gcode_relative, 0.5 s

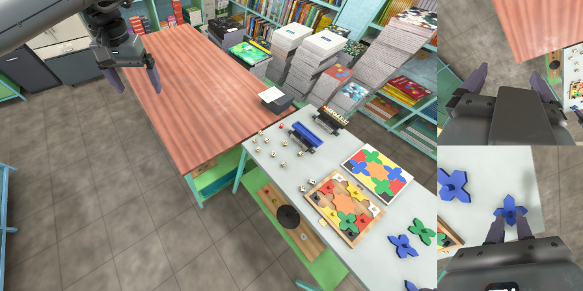R 92 -567 843, 0 0 -100, -93 -38 0, 28. L 604 214 1128, 0 0 -100, 0 -100 0, 94. Base. Camera 229 -1 1418, 53 -1 -85, -2 -100 0

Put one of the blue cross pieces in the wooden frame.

T1 G91 G1 X-0.4 Y0.8 Z-19.6
